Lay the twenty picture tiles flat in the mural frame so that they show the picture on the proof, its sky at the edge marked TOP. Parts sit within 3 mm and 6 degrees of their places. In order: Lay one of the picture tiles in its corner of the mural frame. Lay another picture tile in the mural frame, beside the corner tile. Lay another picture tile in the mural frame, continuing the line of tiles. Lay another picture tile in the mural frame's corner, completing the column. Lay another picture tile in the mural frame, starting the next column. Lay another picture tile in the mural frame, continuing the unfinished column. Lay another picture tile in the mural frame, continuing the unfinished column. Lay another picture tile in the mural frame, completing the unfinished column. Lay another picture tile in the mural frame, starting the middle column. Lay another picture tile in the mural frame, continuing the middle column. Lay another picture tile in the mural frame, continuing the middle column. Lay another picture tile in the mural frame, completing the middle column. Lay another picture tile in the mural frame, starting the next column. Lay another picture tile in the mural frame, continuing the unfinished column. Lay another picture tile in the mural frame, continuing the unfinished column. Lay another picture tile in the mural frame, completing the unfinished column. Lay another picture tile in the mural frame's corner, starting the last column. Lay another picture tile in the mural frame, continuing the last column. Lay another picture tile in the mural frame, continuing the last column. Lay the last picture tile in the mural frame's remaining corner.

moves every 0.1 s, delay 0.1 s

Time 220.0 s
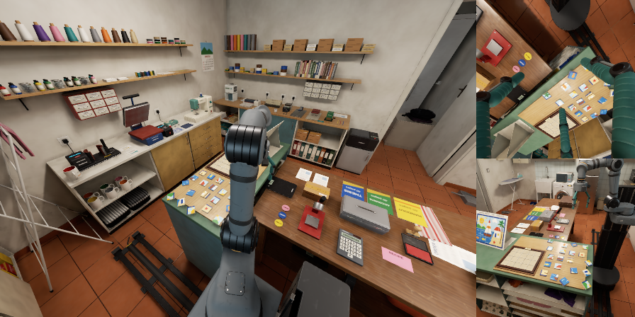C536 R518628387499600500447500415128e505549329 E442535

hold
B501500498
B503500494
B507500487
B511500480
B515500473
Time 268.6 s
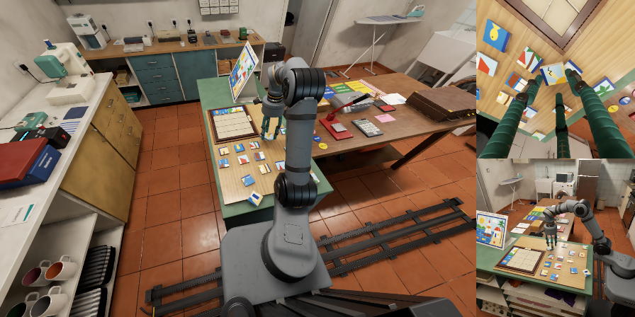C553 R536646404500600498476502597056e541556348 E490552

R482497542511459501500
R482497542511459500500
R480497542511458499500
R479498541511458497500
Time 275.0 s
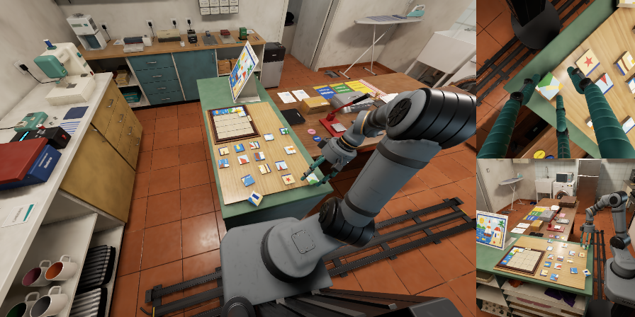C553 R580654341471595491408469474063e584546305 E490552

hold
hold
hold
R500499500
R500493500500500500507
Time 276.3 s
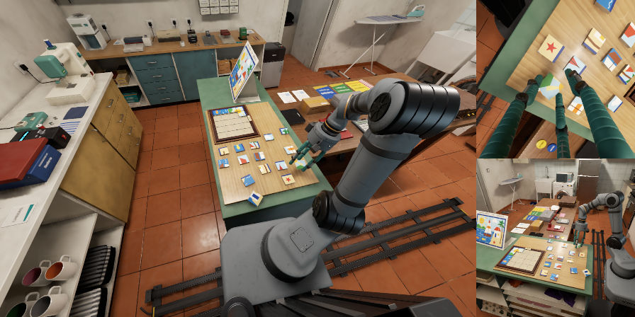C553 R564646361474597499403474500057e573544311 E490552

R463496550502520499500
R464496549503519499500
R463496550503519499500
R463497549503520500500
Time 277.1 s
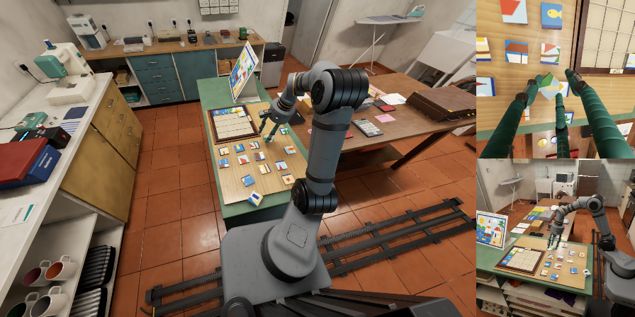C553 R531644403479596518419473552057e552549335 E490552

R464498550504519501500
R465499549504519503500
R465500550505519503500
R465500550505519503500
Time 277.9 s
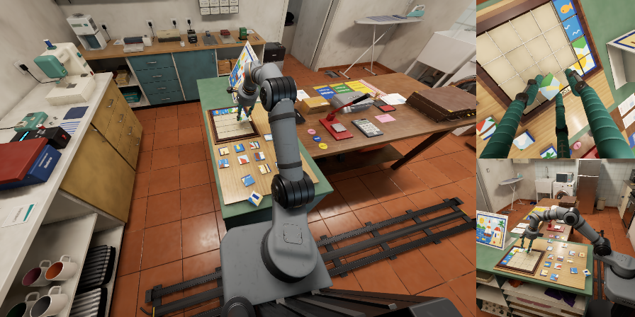C553 R500644443486593535462462584057e526568360 E490552

R474503538505514504500
R483505528504510503500
R491506518503506501500
R497503509502503501500
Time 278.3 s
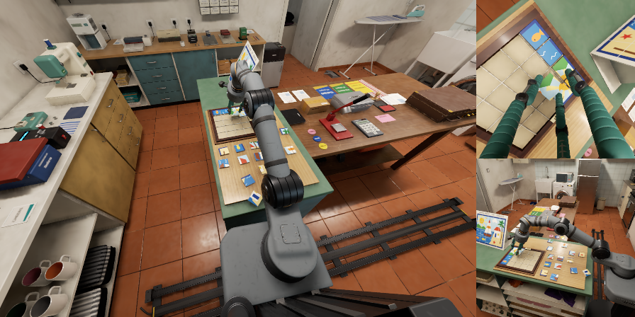C553 R491646455488590541477457587057e516581368 E490552

hold
hold
R500500500
hold
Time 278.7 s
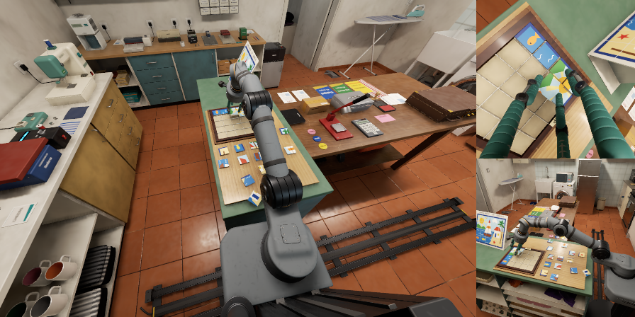C553 R491647456488590542478456587057e516581368 E490552

hold
hold
R501503500499500499500
R502507500
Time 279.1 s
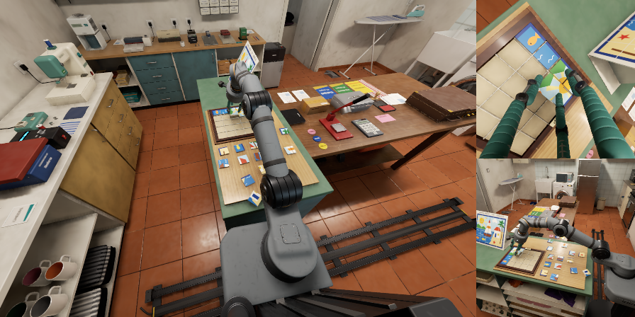C553 R491647456488590542478457587057e516582369 E490552

R501509501
R501507500500500500510
R501503500500500500508
R500501500
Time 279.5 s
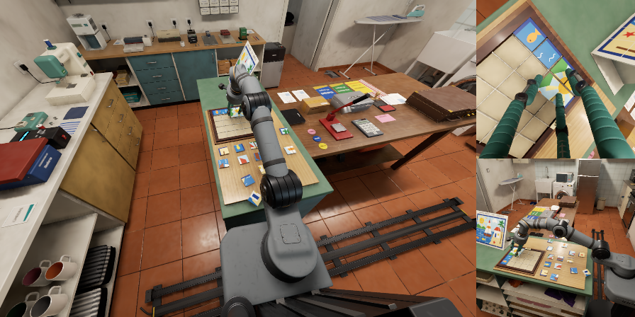C553 R491650456489590541478457588064e516583369 E490552

hold
R500500500500500500505
R500494500
R500489498500499500500
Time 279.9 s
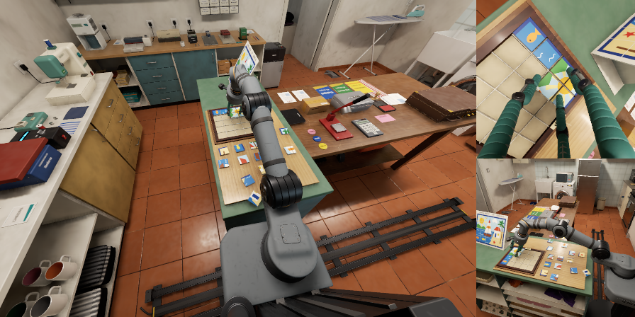C553 R491649456489590541478457588069e516583369 E490552

R499488493500496498500
R498490484500491496500
R496492470500482492500
R495494456500474488500
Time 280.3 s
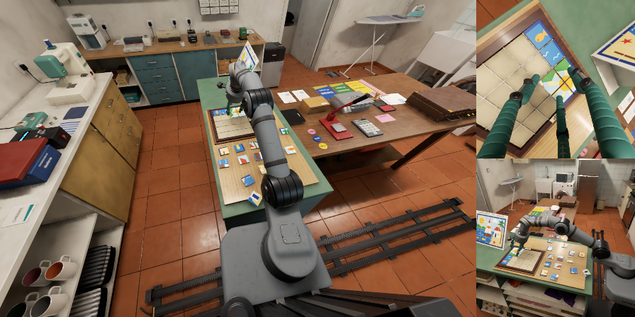C553 R490645449489591540462459583070e517574363 E490552

R493496446500469485500
R492498441499466484500
R493500440498465485500e508474466
R493502440498464485500e508479467
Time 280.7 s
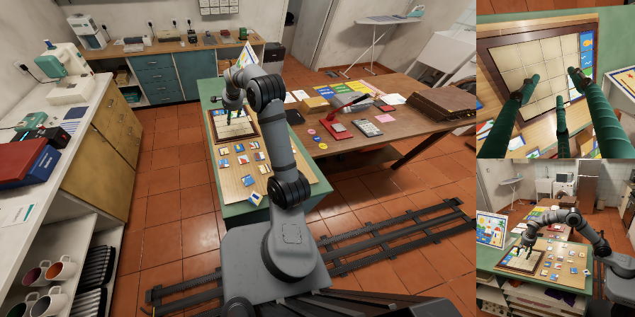C553 R487643425490593536420471552070e521558347 E490552

R494502441498464485500
R492503440498464485500
R492504441497464486500
R493505441497464487500
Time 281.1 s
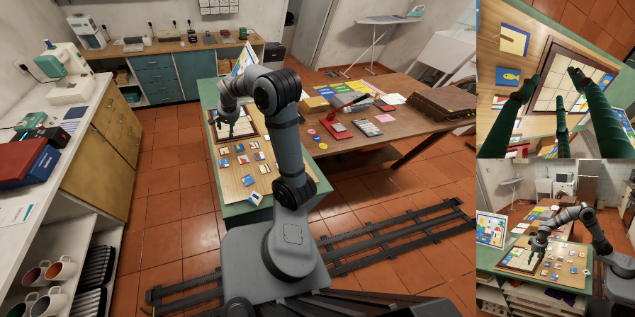C553 R484644400492594532400491502070e523549333 E490552

R493506441497464487500
R492507442497464487500
R492508447497467489500
R494509454497472491500
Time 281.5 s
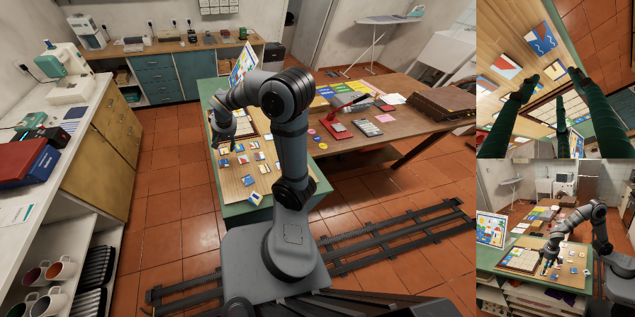C553 R482646375494596527413508451070e525545321 E490552

R496510468498480494500
R497510480498488496500
R498507491498494498500
hold
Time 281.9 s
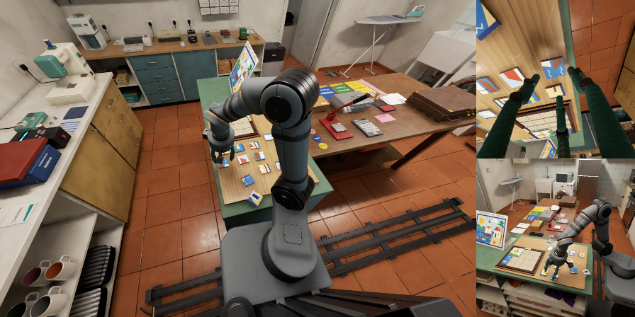C553 R480650365494597524426512434070e525544318 E490552

hold
R500500500
R499501500
R499506499500501500500
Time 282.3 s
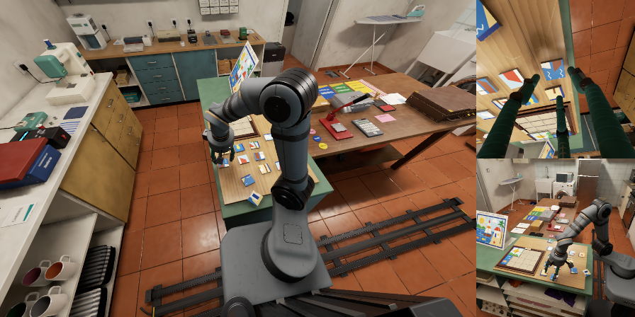C553 R480650365494597523426512434070e524545319 E490552

R499510499
R500510499
R500507500500500500481
R500503500
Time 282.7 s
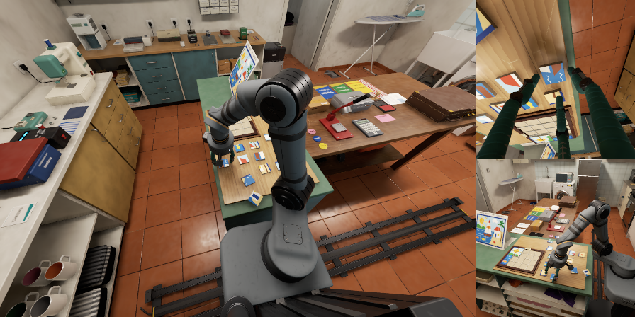C553 R480654365495597524426512434069e522545320 E490552

hold
hold
hold
hold
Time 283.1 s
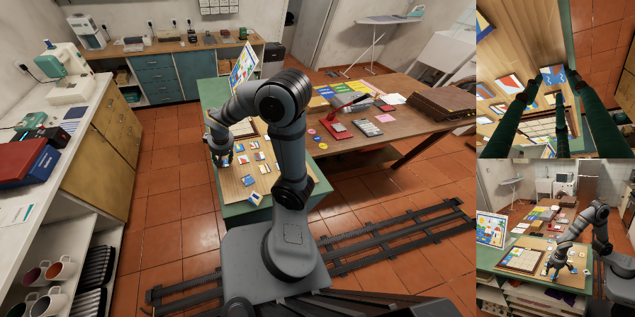C553 R480654365495597524426512434056e522545320 E490552

R500499500
R500493500
R500486501
R500484508
R500487517501500500500
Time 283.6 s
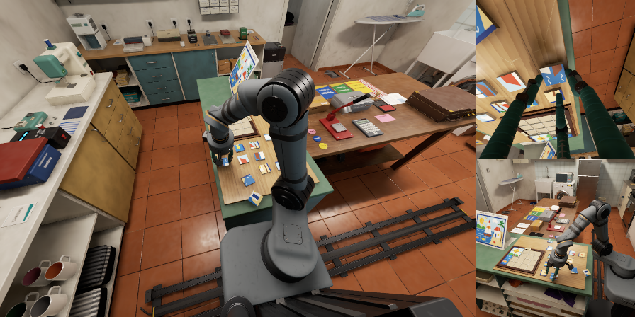C553 R480650365494597524426512434056e524545319 E490552

R500490534502500500500
R500491549503500500500
R500492560504499501500
R499493565505499501500
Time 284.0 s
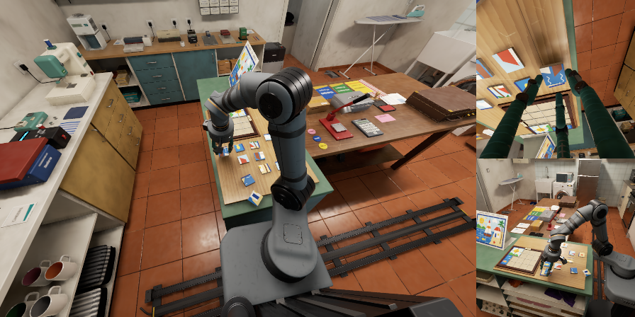C553 R480646382494597525426513434056e522548327 E490552

R500493567506499502500
R499494567506499502500
R499495566506499501500
R499497567506500501500
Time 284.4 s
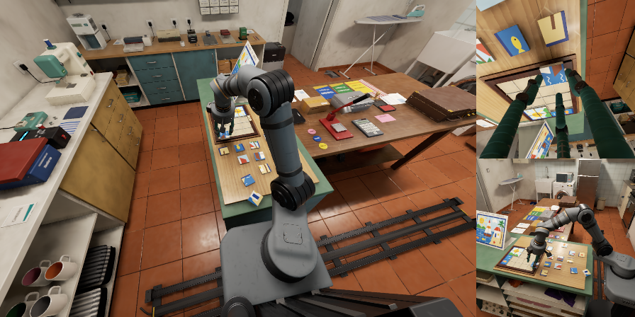C553 R479643410492595531427515434056e517556343 E490552

R499498568506500501500
R499499567506499501500
R499501561506499501500
R499503553506500501500
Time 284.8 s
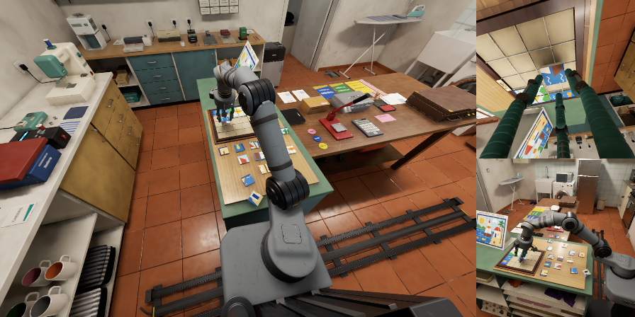C553 R479643438490593536427518434056e511572360 E490552

R499506538505500501500
R499507523
R499504512
hold
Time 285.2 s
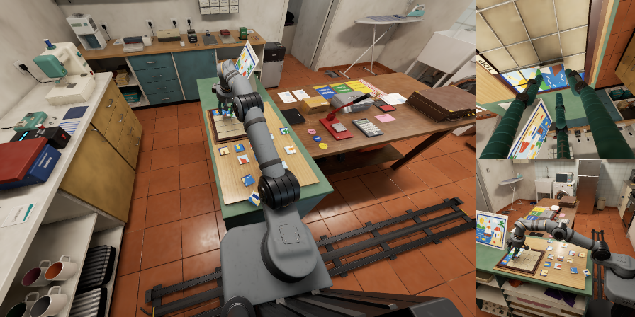C553 R479646452489591540427520434056e508585368 E490552

R499500500501500500500
hold
hold
R499504500
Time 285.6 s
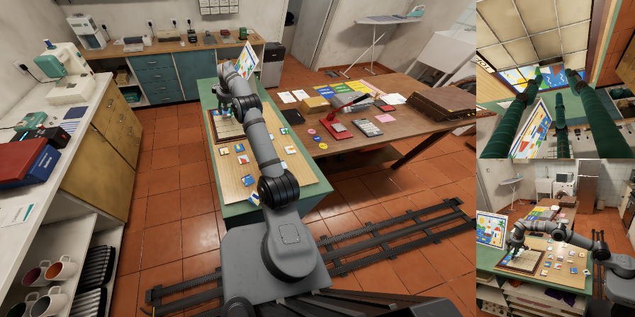C553 R479646452489591541427521435056e508584367 E490552

R498508500
R499509500
R500508500500500500510
R500504500500500500508
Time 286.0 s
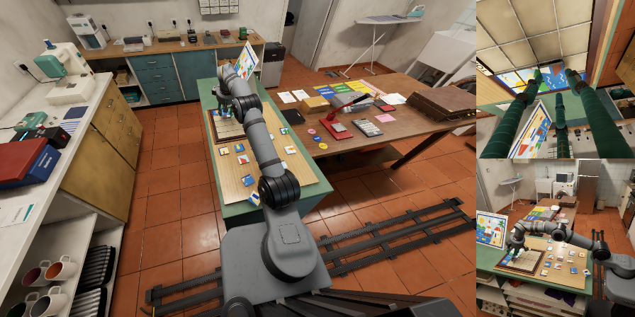C553 R478649452489591541427521435056e508584367 E490552

hold
hold
R500499500500500500505
R500495500
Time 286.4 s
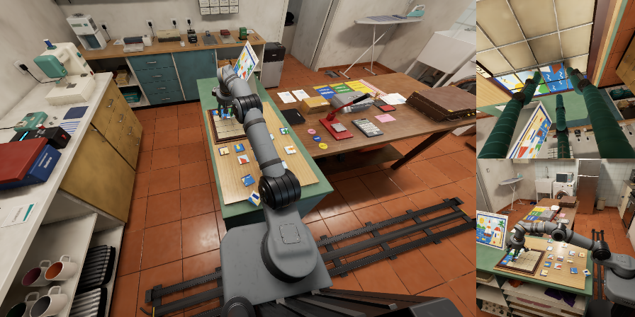C553 R478650452489591541427520435065e508584367 E490552

R501489499
R503487492498502501500
R506488484495506502500
R510491468490512502500
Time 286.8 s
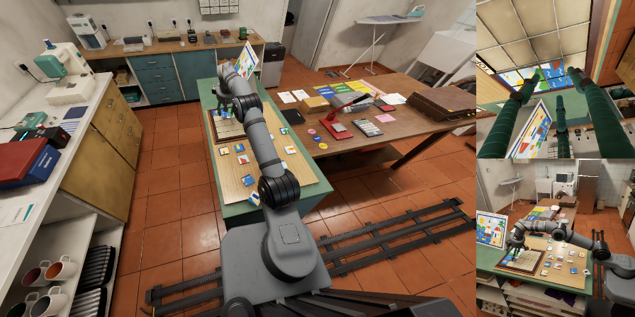C553 R479645450489591539425518436070e509581366 E490552

R515494454486518502500
R518497443483522502500
R520500438481524501500
R521502436481525499500
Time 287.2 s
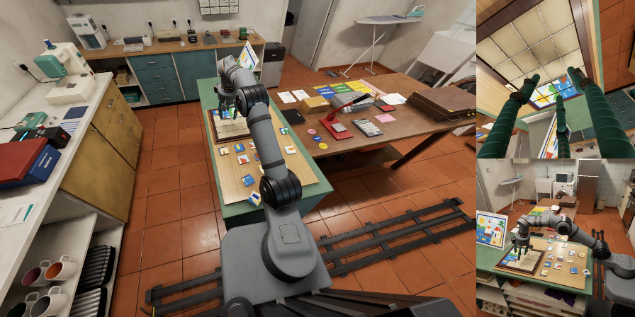C553 R486643430494597522410505457070e513568358 E490552

R520504436481525497500
R520505435481525496500e509486487
R520506437482525494500
R520508443484523493500
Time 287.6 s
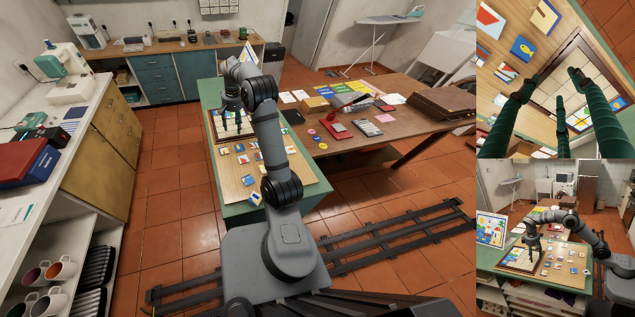C553 R495644403502600497400502492070e517560351 E490552

R515510450486520493500
R510512464489514495500
R507512478493509497500
R504508490496504498500
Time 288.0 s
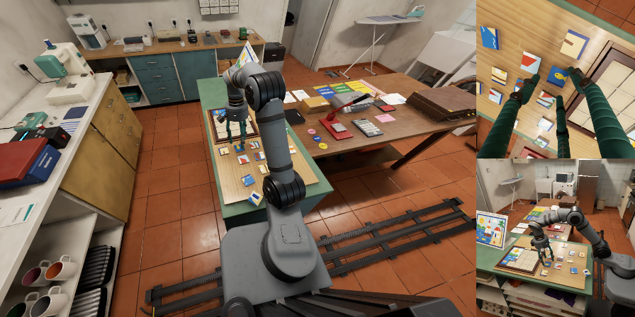C553 R501648385507598479402510516070e518558349 E490552

R501503497
hold
hold
R500506500
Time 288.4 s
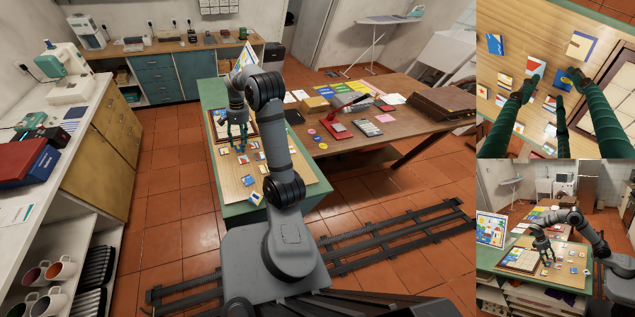C553 R501650384508597477402512518070e518558349 E490552

R499511499500501500500
R499511500
R500507500500500500482
R500503500
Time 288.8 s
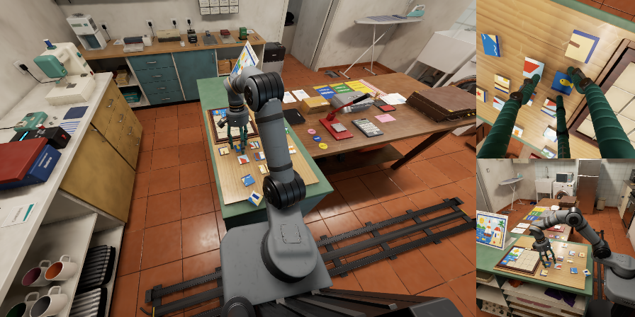C553 R501654383508597477403512519070e517559350 E490552

R500501500
hold
hold
hold
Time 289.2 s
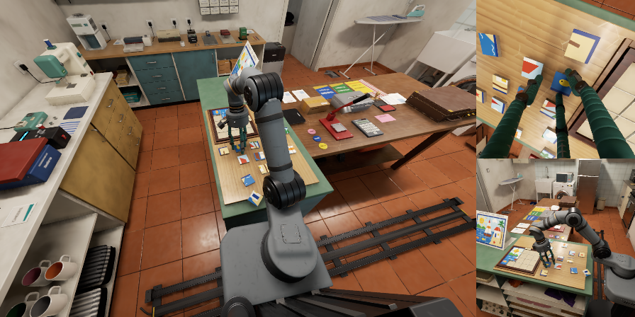C553 R501654383508597477403512519057e517559350 E490552

R500499500
R500493500
R500487501
R499486503501496502500
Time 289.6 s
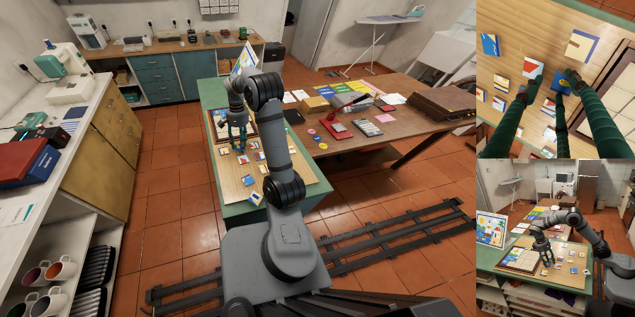C553 R501651384508597477403512519056e517559349 E490552

R498489507502489503500
R496492515503480505500
R493493522504471507500
R491495527505465508500
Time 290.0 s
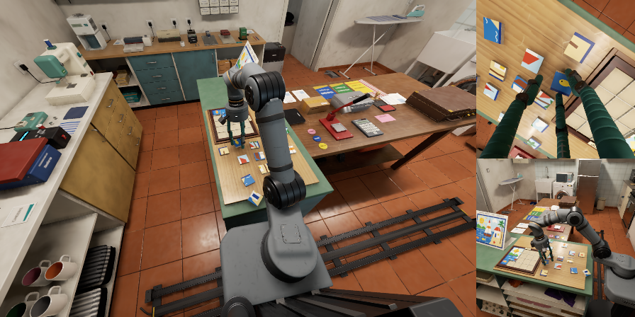C553 R499647390506598483401504491056e518559350 E490552

R490496529507462507500
R489497531508460506500
R488497532508460506500
R487497532508460504500
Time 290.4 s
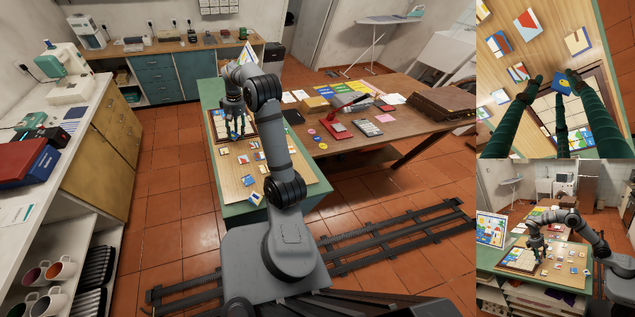C553 R494646403502600495422499437056e517562352 E490552

R486497533509459503500
R485497533509459501500
R484497533509460500500
R484497533510460499500
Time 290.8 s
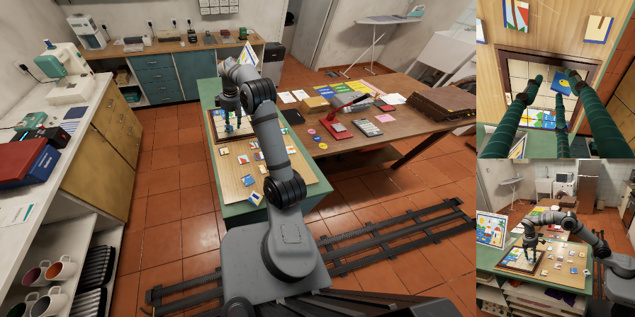C553 R488645416499600508472507404056e514567357 E490552

R483497533511460498500
R482497532511461496500
R481498531511461495500
R480499531512461493500
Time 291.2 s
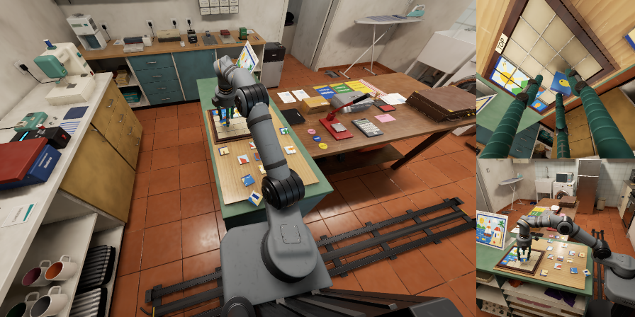C553 R480644430495598521532522408056e509573361 E490552

R480498530512461492500
R479498529512461491500
R479499528512462490500
R481501525512467490500
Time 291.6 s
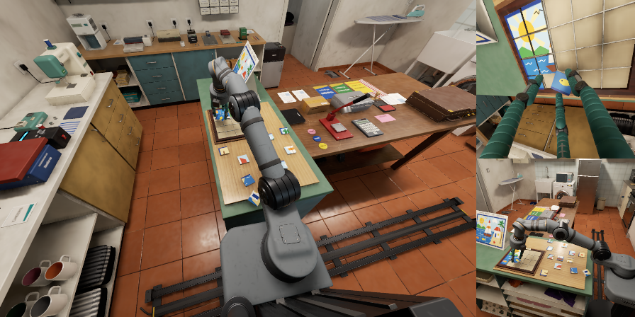C553 R471644442491594534579527445056e504581364 E490552

R483502521511472491500
R488504515508480493500
R493505510505487496500
R497504505502494498500
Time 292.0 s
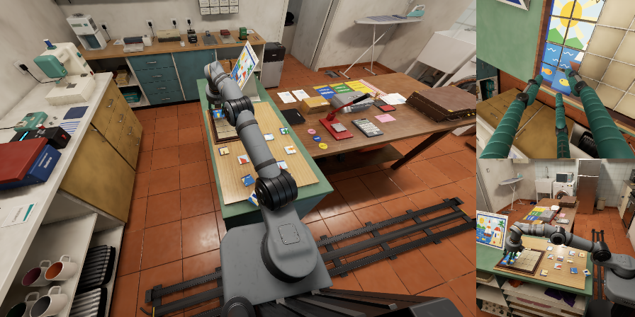C553 R466646449488590541595523477056e501586365 E490552

hold
hold
hold
R500503498500499501500
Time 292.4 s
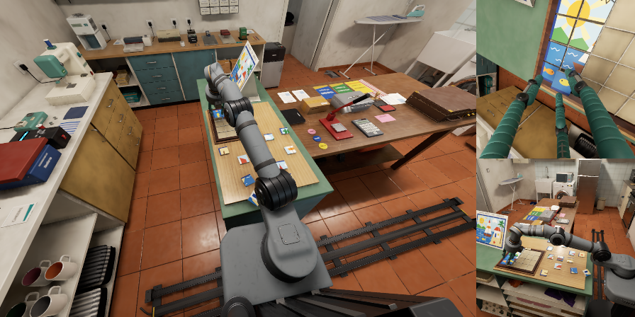C553 R466646449488590542595523478056e500587366 E490552

R500506497500498501500
R500507498
R500507499499499501500
R500505501
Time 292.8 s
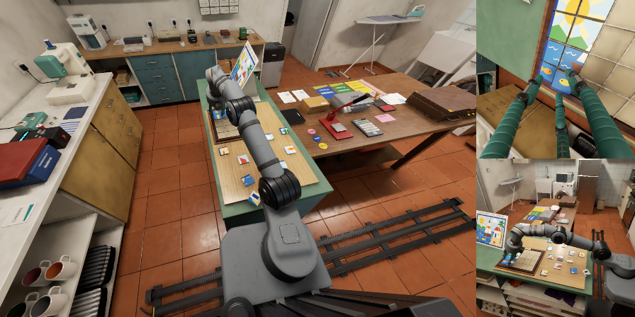C553 R465649448486590541595524480056e503585365 E490552

R500504501500500500510
R499502500500500500508
hold
hold
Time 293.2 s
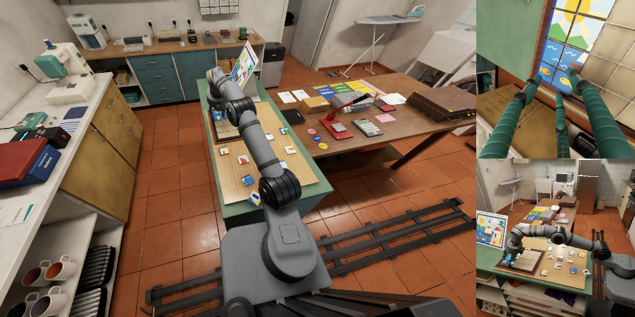C553 R465650449486590541595524480064e503586366 E490552

R501499500500500500506
R501494500
R501489499
R504488494499501500500
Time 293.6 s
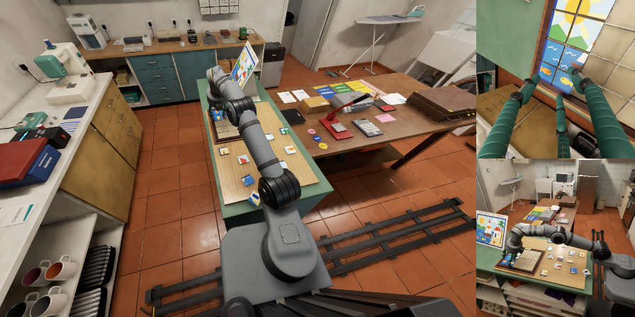C553 R466647448486590541595524480070e503585365 E490552

R510491488498502501500
R522494477496504502500e528473486
R532495466494505503500e537466480
R538496458493506503500e540466475
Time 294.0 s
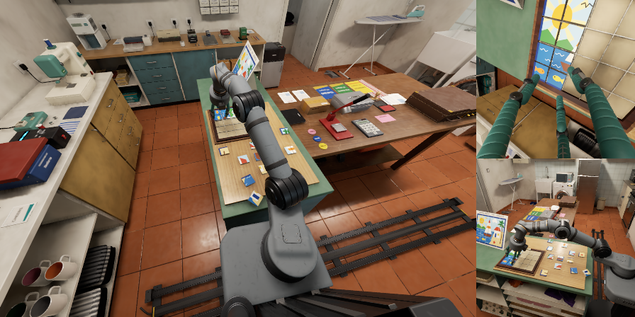C553 R474645439486592537593525474070e513574359 E490552

R540498454492507503500
R540499453491507503500
R541500453490507503500
R541501453490507503500
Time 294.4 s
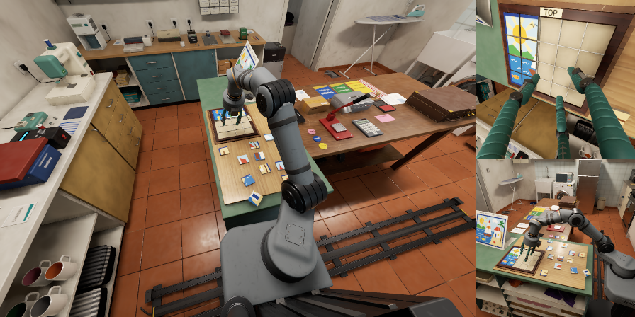C553 R492643420485595529589526462070e530561347 E490552

R541501453490507503500
R542501452490507502500
R541502453490507502500
R541503453490507502500
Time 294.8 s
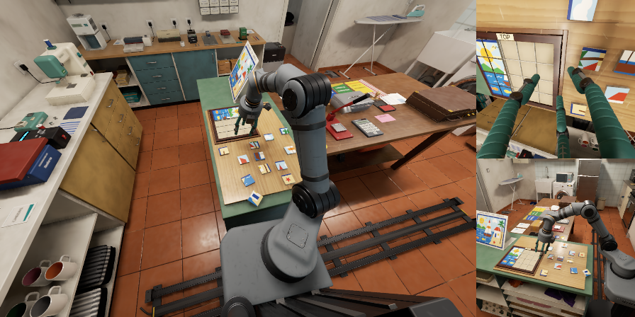C553 R510644400484597519583524449070e544552335 E490552

R541504453490508501500
R541504454490508501500
R540505454490507501500
R541506453490507501500
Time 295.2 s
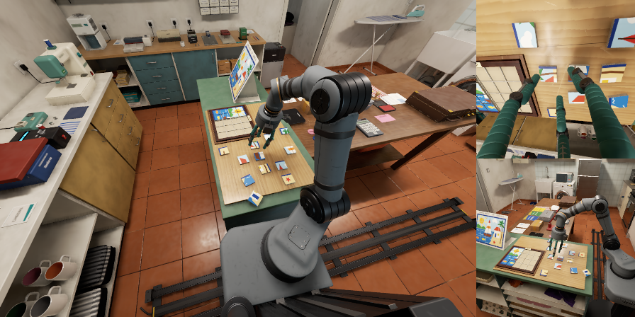C553 R528645381484598509576518437070e556547323 E490552

R540506454490507501500
R536506459491507500500
R531507465493506500500
R522508475494504500500
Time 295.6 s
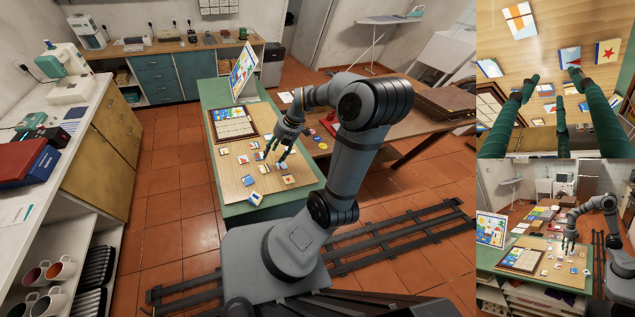C553 R543648363483599500569512428070e565545313 E490552

R514508485496502500500
R507506493
R502503498499500499500
hold
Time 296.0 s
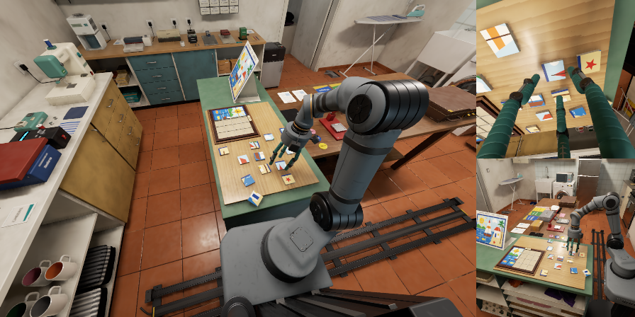C553 R547650359483598497567509427070e566545312 E490552

hold
R499505500
R499510499500501500500
R499510499
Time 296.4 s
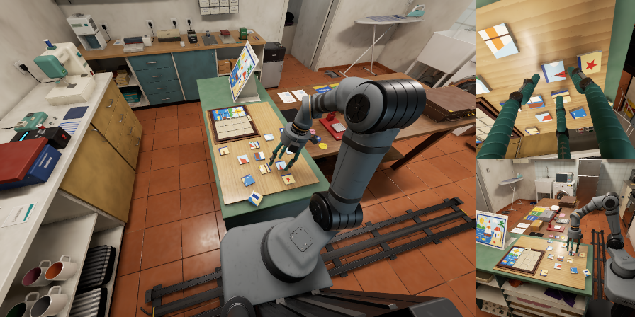C553 R547652359483599496567509426070e566545313 E490552

R500507500500501500481
hold
hold
hold
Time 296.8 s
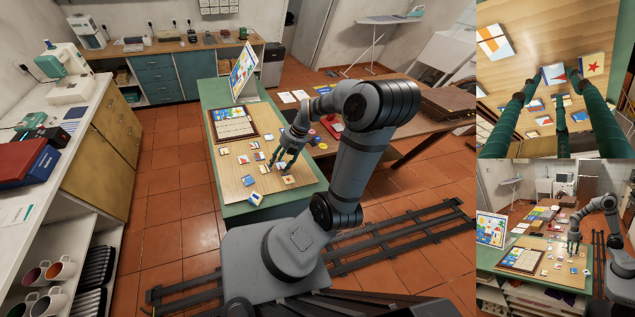C553 R547654359483599496566509426057e566546314 E490552

hold
hold
R500499500
R500493500
R499486501
